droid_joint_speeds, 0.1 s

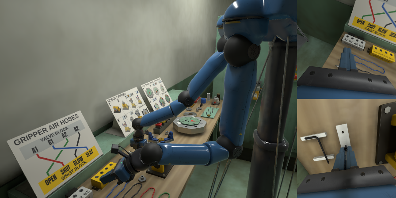R joints -17 31 39 0 -69 -60, 561 -66 834, 1 0 -100, -97 22 -1, 9. L joints 33 -4 107 29 -56 144, 540 405 1039, 82 5 -57, 5 -100 0, 0. Torso joints 832. Base. Camera 202 970 1542, 26 -92 -29, -97 -26 -3

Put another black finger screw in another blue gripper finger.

[0.00, -0.23, 0.88, 0.04, -0.66, -0.14, 1.00, 0.00, 0.00, -0.01, 0.00, 0.00, 0.00, 1.00, 0.000, 0.000, 0.000, 0.00]
